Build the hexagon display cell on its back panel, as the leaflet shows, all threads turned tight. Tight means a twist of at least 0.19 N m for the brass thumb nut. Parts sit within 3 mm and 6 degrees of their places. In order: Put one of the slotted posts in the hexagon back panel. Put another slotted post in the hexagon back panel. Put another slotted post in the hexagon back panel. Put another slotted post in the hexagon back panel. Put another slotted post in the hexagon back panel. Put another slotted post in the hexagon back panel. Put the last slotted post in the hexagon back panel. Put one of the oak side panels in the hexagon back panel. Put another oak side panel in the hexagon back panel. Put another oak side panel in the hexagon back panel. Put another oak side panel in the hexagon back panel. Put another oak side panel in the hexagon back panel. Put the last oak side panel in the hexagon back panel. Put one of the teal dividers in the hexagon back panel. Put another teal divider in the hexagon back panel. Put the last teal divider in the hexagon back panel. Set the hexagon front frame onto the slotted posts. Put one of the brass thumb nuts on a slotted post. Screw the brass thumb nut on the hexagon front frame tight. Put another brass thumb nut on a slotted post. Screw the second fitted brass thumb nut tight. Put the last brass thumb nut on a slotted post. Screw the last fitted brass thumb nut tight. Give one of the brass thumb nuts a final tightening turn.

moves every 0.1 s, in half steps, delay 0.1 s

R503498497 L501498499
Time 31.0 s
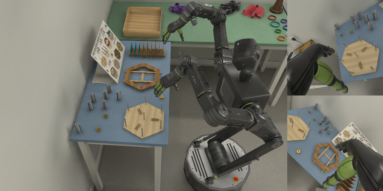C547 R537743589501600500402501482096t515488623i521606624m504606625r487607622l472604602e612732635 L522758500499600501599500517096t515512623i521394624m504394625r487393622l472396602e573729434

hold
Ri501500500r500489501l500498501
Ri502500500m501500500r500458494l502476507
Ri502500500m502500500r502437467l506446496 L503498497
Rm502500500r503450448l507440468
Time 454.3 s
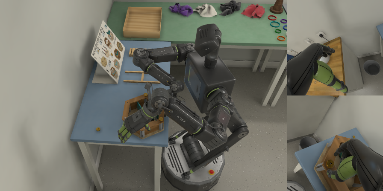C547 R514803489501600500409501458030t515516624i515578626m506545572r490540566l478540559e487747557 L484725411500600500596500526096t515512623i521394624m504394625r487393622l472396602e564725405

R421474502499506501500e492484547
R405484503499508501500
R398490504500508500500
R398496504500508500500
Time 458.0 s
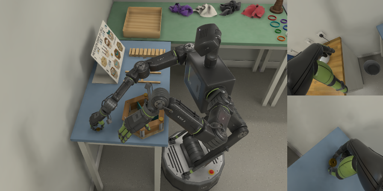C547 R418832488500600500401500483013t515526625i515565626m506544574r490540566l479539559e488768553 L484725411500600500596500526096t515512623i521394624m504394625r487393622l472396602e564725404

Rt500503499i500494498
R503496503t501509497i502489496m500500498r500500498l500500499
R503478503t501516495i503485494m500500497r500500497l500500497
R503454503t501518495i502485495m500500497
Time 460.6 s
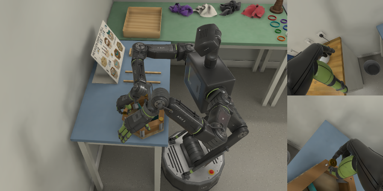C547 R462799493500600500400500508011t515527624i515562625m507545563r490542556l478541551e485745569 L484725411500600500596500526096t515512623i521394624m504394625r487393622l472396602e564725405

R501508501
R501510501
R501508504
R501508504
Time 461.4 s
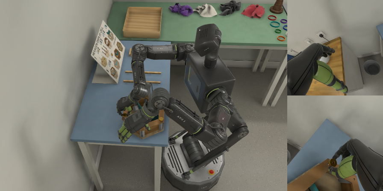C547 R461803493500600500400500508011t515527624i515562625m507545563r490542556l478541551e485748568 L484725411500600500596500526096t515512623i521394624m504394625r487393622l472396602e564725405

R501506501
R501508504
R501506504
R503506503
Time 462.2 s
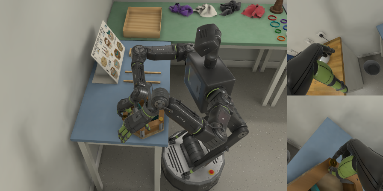C547 R461807493500600500400500508011t515527624i515562625m507545563r490542556l478541551e484749568 L484725411500600500596500526096t515512623i521394624m504394625r487393622l472396602e564725405

Rt502517495i503483494
Rt501505498i501495498m500500501r500500501l500500501
Rt500495500i500505500m500500502r500499502l500499502
Rt497496500i502504500m500500503r500499503
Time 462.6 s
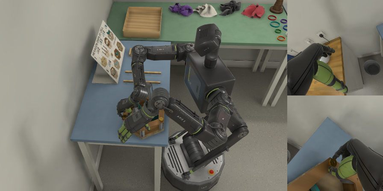C547 R461807493500600500400500508012t515527624i516563625m507545563r490542557l478541552e484750568 L484725411500600500596500526096t515512623i521394624m504394625r487393622l472396602e564725405

Rt492498500i508502500m500500503l501499502
Rt487503500i513497500r500500502
Rt486507500i513493500m500500502l501500502
Rt492508500i507492500r500500501
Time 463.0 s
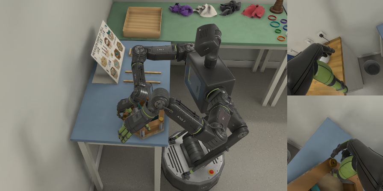C547 R461807493500600500400500508013t502527624i529563626m507545567r490541560l479540555e484750568 L484725410500600501596500526096t515512623i521394624m504394625r487393622l472396602e564725405

Rt502511500i499490498r500500501l500500501
Rt510514499i493486496m500500501r500500501
Rt513515498i492485495l500500501
Rt514510499i493488496r500500501
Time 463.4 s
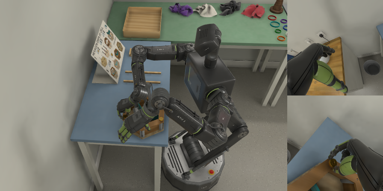C547 R461807493500600500400500508002t501533624i529556625m507545568r490541561l479540555e484750568 L484725411500600500596500526096t515512623i521394624m504394625r487393622l472396602e564725405

Rm500500501
Rt514510498i493488495
Rt514512497i493488494
Rt514514496
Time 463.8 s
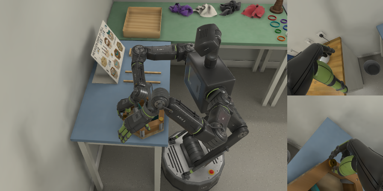C547 R461807493500600500400500508006t505530625i526558626m506545569r490541562l479540556e484749568 L484725411500600500596500526096t515512623i521394624m504394625r487393622l472396602e564725405

Rt514515495i495486494
Ri496485494
Rt512517494i496484494
hold
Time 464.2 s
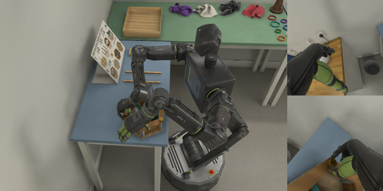C547 R461807493500600500400500508011t513527625i519562626m506545569r490541562l479540556e484749568 L483725411500600500596500526096t515512623i521394624m504394625r487393622l472396602e564725405

Rt502499499i497502499
Rt500496500i499505500
Rt498496500
Rt493498500i505502500
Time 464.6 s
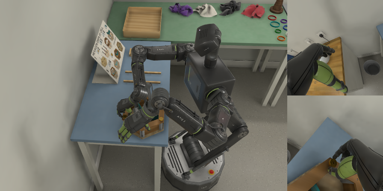C547 R461807493500600500400500508016t516525624i516565626m507545569r490541562l479540556e484750568 L484725411500600500596500526096t515512623i521394624m504394625r487393622l472396602e564725405

Rt488502500i511498500
Rt486506500i514494500
Rt489508500i510492500r500500501
Rt497510500i502491499
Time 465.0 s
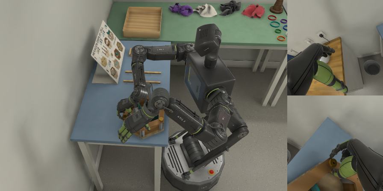C547 R461807493500600500400500508012t502527625i529563626m507545569r490541562l479540556e484750568 L484725411500600500596500526096t515512623i521394624m504394625r487393622l472396602e564725405

Rt507513499i495487497
Rt513515498i492484495
Rt514510499i493488496
Rt514509499i493489495
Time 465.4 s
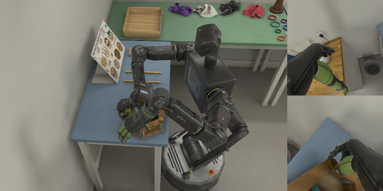C547 R461807493500600500400500508001t501534625i529555626m507545569r490541563l479540556e484750568 L484725411500600500596500526096t515512623i521394624m504394625r487393622l472396602e564725405

Rt515510498
Rt514512497i493488494
Rt514513496
Rt513515495i494486493
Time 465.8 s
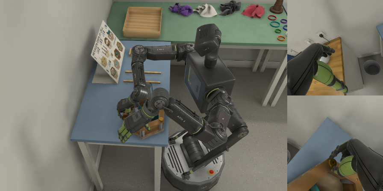C547 R461807493500600500400500508008t507529625i524560626m507545569r490541563l479540556e484749568 L483725411500600500596500526096t515512623i521394624m504394625r487393622l472396602e564725405

Rt512516495i495485494
Rt511517495
Rt510518494i498484494
Rt503500499i497501499
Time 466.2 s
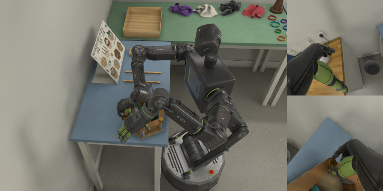C547 R461807493500600500400500508011t513527625i518562626m507545569r490541563l479540556e484750568 L483725411500600500596500526096t515512623i521394624m504394625r487393622l472396602e564725405

Rt501497499i498504499
Rt500496500i500504500
Rt497497500i504502500
Rt491500500i509499500
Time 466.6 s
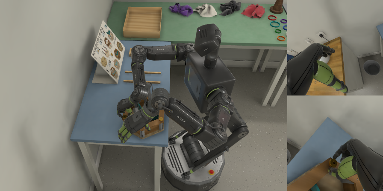C547 R461807493500600500400500508016t515524624i516566625m507545569r490541563l479540556e484750568 L484725410500600501596500526096t515512623i521394624m504394625r487393622l472396602e564725405

Rt486504500i513496500
Rt487507500i512493500
Rt494509500i506492500
Rt504512499i498489498
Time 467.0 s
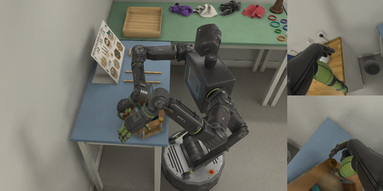C547 R461807493500600500400500508010t500528625i531561626m507545569r490541563l479540556e484749568 L484725411500600500596500526096t515512623i521394624m504394625r487393622l472396602e564725405

Rt511515498i492485495
Rt512515497i491485494
Rt514510499i493488496
hold
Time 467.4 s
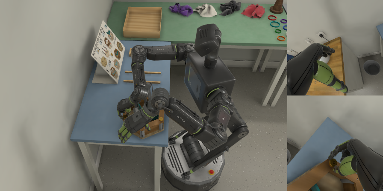C547 R462807493500600500400500508002t502533624i528556625m507545569r490541563l479540556e484750568 L484725410500600500596500526096t515512623i521394624m504394625r487393622l472396602e564725405

Rt514511498i494488495
Rt514513496i493488493
Rt514514495i493487493
R503500503t513516495
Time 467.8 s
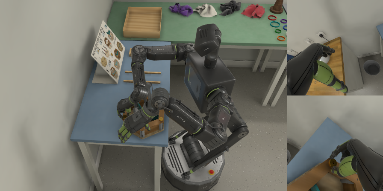C547 R461807493500600500400500508009t507529625i523560626m507545569r490541563l479540556e484749568 L483725411500600500596500526096t515512623i521394624m504394625r487393622l472396602e564725405

Rt511517494i496485494
hold
Rt508518494
Rt500498500i498502500
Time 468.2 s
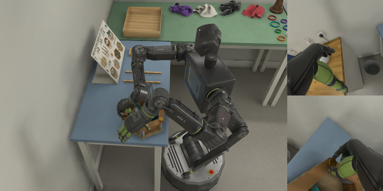C547 R461807493500600500400500508011t516527625i516562625m507545569r490541563l479540556e484750568 L483725411500600500596500526096t515512623i521394624m504394625r487393622l472396602e564725405

Rt499495500i499505500
Rt497496500i501504500
Rt493498500i507501500
Rt487503500i512497500
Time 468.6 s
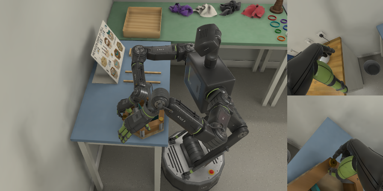C547 R462807493500600500400500508017t514523625i516566625m507545569r490541563l479540556e484750568 L484725410500600501596500526096t515512623i521394624m504394625r487393622l472396602e564725405

Rt486507500i514494500
Rt491508500i509493500
Rt500510500i501490499
Rt508514498i493486496
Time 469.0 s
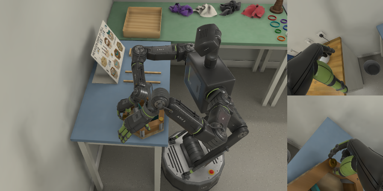C547 R462807493500600500400500508007t500530625i531560626m507545569r490541563l479540556e484750568 L484725411500600500596500526096t515512623i521394624m504394625r487393622l472396602e564725405

Rt512515497i491484494
Rt514510499i493488496
Rt514509499
Rt514510498i493488495
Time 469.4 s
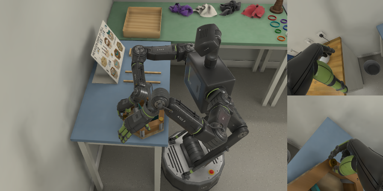C547 R462807493500600500400500508003t503533625i528557626m507545569r490541563l479540556e484750568 L484725411500600500596500526096t515512623i521394624m504394625r487393622l472396602e564725405

Rt514512497i493487494
Rt514513496i493487493
Rt513515495i494486493
Rt512516495i494485494
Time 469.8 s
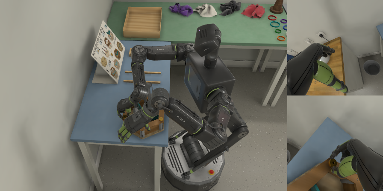C547 R461807493500600500400500508009t508529625i523560626m507545569r490541563l479540556e484750568 L483725411500600500596500526096t515512623i521394624m504394625r487393622l472396602e564725405

Rt510517494
Rt508518494
Rt501499499i499501499
Rt499496500i499504500
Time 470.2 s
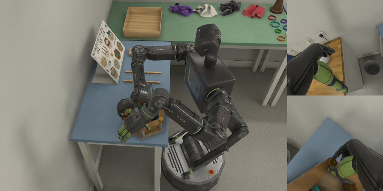C547 R461807493500600500400500508011t516528625i516563626m507545569r490541563l479540556e484750568 L484725411500600500596500526096t515512623i521394624m504394625r487393622l472396602e564725405

Rt498496500i500504500
Rt495497500i504502500
Rt489501500i510499500
Rt486505500i514495500
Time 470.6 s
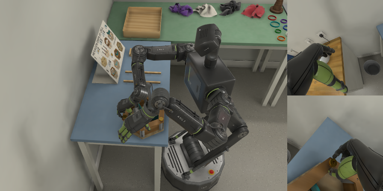C547 R462807493500600500400500508018t512523625i518567626m507545569r490541563l479540556e484750568 L484725410500600500596500526096t515512623i521394624m504394625r487393622l472396602e564725405

Rt488508500i512493500
Rt496509500i504491499
Rt506512499i496488497
Rt512515498i491484495
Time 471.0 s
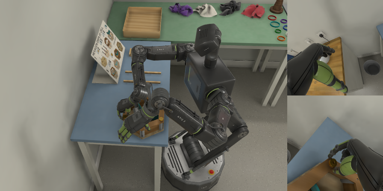C547 R461807493500600500400500508005t500532625i531558625m507545569r490541563l479540556e484750568 L484725411500600500596500526096t515512623i521394624m504394625r487393622l472396602e564725405

Rt514510499
Ri493488496
Rt514510498i493488495
Rt513512497i493488494
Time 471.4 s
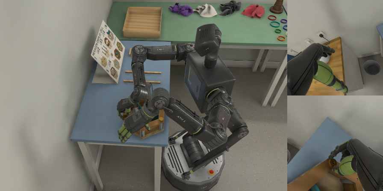C547 R461807493500600500400500508005t504531625i527557626m507545569r490541563l479540556e484750568 L484725411500600500596500526096t515512623i521394624m504394625r487393622l472396602e564725405

Rt513513496
Rt513515495i495486493
Ri495485494
Rt511517495
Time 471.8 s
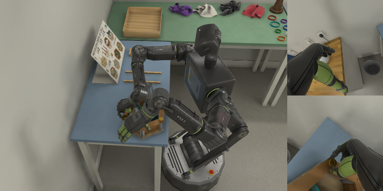C547 R461807493500600500400500508009t509528625i522561626m507545569r490541563l479540556e484750568 L483725411500600500596500526096t515512623i521394624m504394625r487393622l472396602e564725405

Rt510518494i497484494
Rt503500499i497500499
Rt501497499i498503499
Rt500495500i500504500
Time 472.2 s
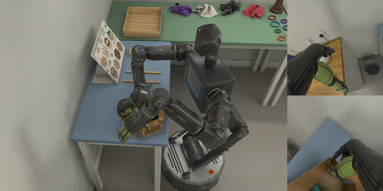C547 R461807493500600500400500508013t515527625i516564626m507545569r490541563l479540556e484750568 L484725411500600500596500526096t515512623i521394624m504394625r487393622l472396602e564725405

Rt497497500i502503500
Rt492499500i508500500
R500498503t487504500i513496500
Rt486507500i513493500
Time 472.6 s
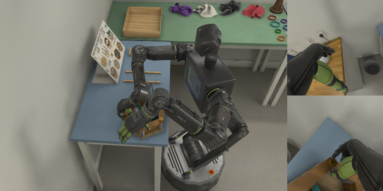C547 R462807493500600500400500508017t510523624i521566626m507545569r490541563l479540556e484750568 L484725411500600500596500526096t515512623i521394624m504394625r487393622l472396602e564725405

Rt492508500i507492500
Rt502511499i499490498
Rt510515499i493485496
Rt513515498i492484495
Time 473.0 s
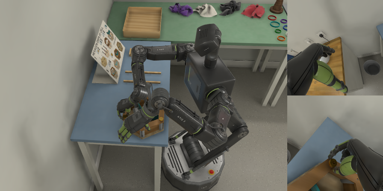C547 R461807493500600500400500508003t501533624i529556625m507545569r490541563l479540556e484750568 L484725411500600500596500526096t515512623i521394624m504394625r487393622l472396602e564725405

Rt514510499i493488496
Rt514510498i493489495
Ri493488494
Rt514513497i493488494
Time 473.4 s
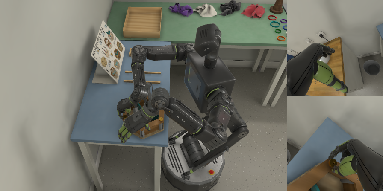C547 R461807493500600500400500508005t504531625i527557626m507545569r490541563l479540556e484750568 L484725411500600500596500526096t515512623i521394624m504394625r487393622l472396602e564725405

Rt513514496i493487494
Rt513515495i493487494
Rt512517494
Ri497484494
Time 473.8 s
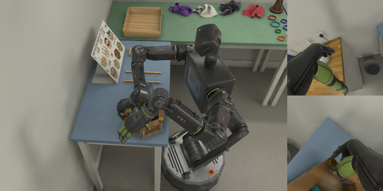C547 R461807493500600500400500508011t511528625i520561626m507545569r490541563l479540556e484750568 L484726410500600500596500526096t515512623i521394624m504394625r487393622l472396602e564725405

Rt508518494
Rt501499499i498502499
Rt499496500i499505500
Rt498496500i501505500
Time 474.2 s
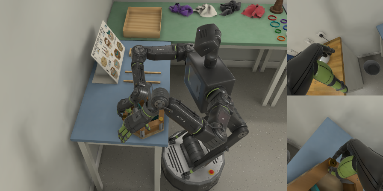C547 R461807493500600500400500508013t516526624i515564625m507545569r490541563l479540556e484750568 L484725411500600500596500526096t515512623i521394624m504394625r487393622l472396602e564725405

Rt494498500i506502500
Rt488502500i511498500
Rt485506500i513494500
Rt489508500i510492500
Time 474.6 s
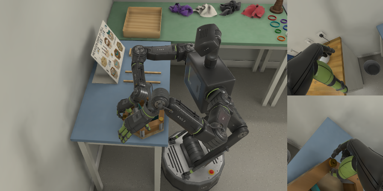C547 R461807493500600500400500508016t506524625i524565626m507545569r490541563l479540556e484750568 L484725410500600500596500526096t515512623i521394624m504394625r487393622l472396602e564725405

Rt498510500i503491499
Rt508513499i495487497
Rt512515498i491484495
Rt515510499i493488496
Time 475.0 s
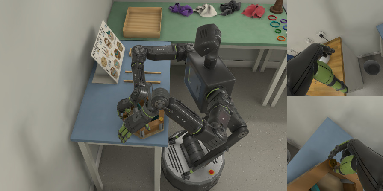C547 R461807493500600500400500508002t501534625i528556626m507545569r490541563l479540556e484750568 L484725411500600500596500526096t515512623i521394624m504394625r487393622l472396602e564725405

Rt514510498
Rt514510498i494488495
Rt514512497i493488494
Rt514513496
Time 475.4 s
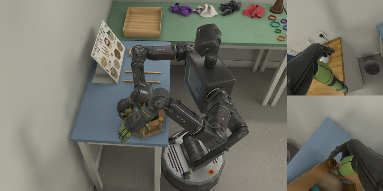C547 R461807493500600500400500508006t504531625i527558626m507545569r490541563l479540556e484750568 L483725411500600500596500526096t515512623i521394624m504394625r487393622l472396602e564725405

Rt514515495i494486493
Ri495485494
Rt512517495
Ri498484494
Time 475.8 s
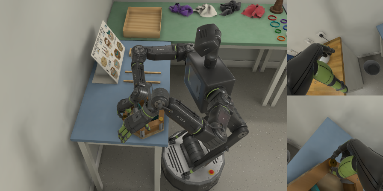C547 R461807493500600500400500508011t512527625i519561626m507545569r490541563l479540556e484750568 L483725411500600500596500526096t515512623i521394624m504394625r487393622l472396602e564725405

Rt502500499i497501499
Rt500497499i498504499
Rt499496499i499504499
Rt497497500i503503500
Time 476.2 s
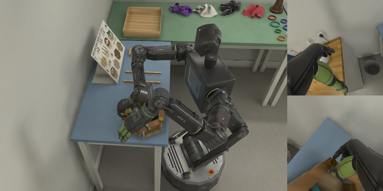C547 R461807493500600500400500508015t515525624i516565625m507545569r490541563l479540556e484750568 L484725411500600500596500526096t515512623i521394624m504394625r487393622l472396602e564725405

Rt491500500i509500500
Rt486505500i513495500
Rt486508500i512493500
Rt494509500i506492500
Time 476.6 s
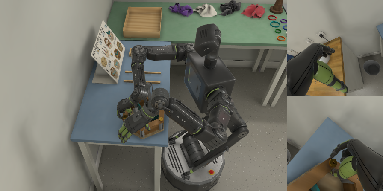C547 R461807493500600500400500508014t503526624i527564625m507545569r490541563l479540556e484750568 L484725411500600500596500526096t515512623i521394624m504394625r487393622l472396602e564725405

Rt504512499i498489498
Rt511515498i492485495
Rt513515498i492485495
Rt514509499i493488496
